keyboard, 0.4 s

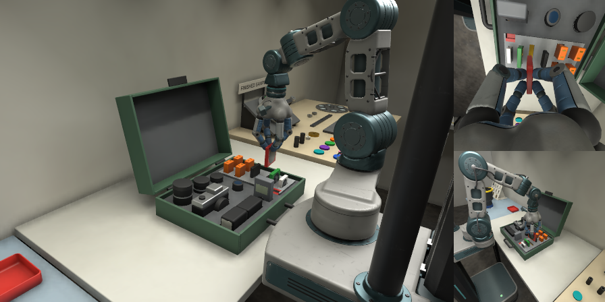R 158 393 1025, 1 100 0, -27 0 96, 17, tips 0 -17 157, 19 0 157, 0 19 157, -18 0 157. Base. Camera 563, 1 38 93, 100 -4 0

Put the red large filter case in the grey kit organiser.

> a9 f36 s11 e6 x15
